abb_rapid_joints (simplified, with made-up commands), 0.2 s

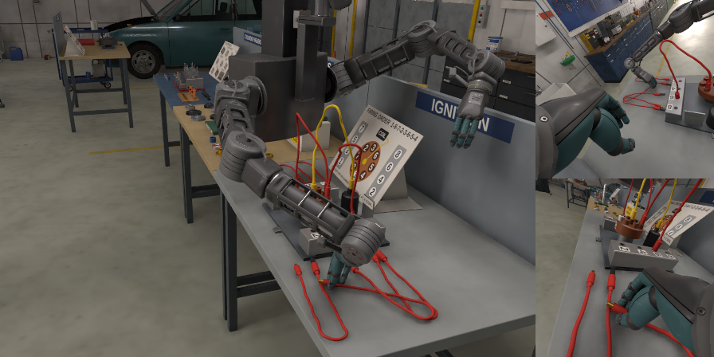R joints 78 37 -98 53 -58 97 72, 526 -308 817, -20 -14 -97, -59 81 1, 13, tips 15 31 125, 21 60 126, 4 59 125, -12 62 121. L joints 130 36 -130 85 -29 55 141, 571 132 1110, -12 -5 -99, -41 91 1, 28, tips 15 -25 124, 21 -69 125, 4 -68 125, -13 -68 122. Torso joints 303. Base. Camera 1126 -1072 1500, -68 62 -39, 66 75 2
T_ROB_R: MoveAbsJ [77.6,37.5,-98.2,53.3,-57.9,97.0,71.6], v10, fine, tool0;
T_ROB_R: g_MoveTo 12.9;
T_ROB_R: Set_thumb [14.9,31.4,124.7];
T_ROB_R: Set_index [21.1,59.5,125.8];
T_ROB_R: Set_middle [4.1,59.1,125.1];
T_ROB_R: Set_ring [-12.3,61.5,121.2];
T_ROB_L: MoveAbsJ [129.9,36.3,-129.5,84.8,-28.7,55.3,140.6], v10, fine, tool0;
T_ROB_L: g_MoveTo 28.4;
T_ROB_L: Set_thumb [15.1,-25.1,124.1];
T_ROB_L: Set_index [20.9,-68.5,125.1];
T_ROB_L: Set_middle [4.1,-68.5,125.1];
T_ROB_L: Set_ring [-12.9,-68.2,121.8];
Set_torso [302.6];
Set_base [0.0,0.0,0.0];

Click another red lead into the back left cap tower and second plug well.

T_ROB_R: MoveAbsJ [77.6,37.5,-98.5,53.4,-58.2,97.0,72.0], v10, fine, tool0;
T_ROB_R: g_MoveTo 0.0;
T_ROB_R: Set_thumb [16.5,47.0,120.2];
T_ROB_R: Set_index [20.6,50.1,123.4];
T_ROB_R: Set_middle [4.1,57.8,125.1];
T_ROB_R: Set_ring [-12.3,53.4,121.7];
T_ROB_L: MoveAbsJ [130.0,36.3,-129.5,84.9,-28.6,55.3,140.7], v10, fine, tool0;
T_ROB_L: Set_thumb [15.2,-25.2,124.2];
T_ROB_L: Set_index [20.5,-68.3,125.1];
T_ROB_L: Set_middle [4.1,-69.0,125.2];
T_ROB_L: Set_ring [-12.9,-68.4,121.9];
Set_base [-0.1,-0.1,0.0];
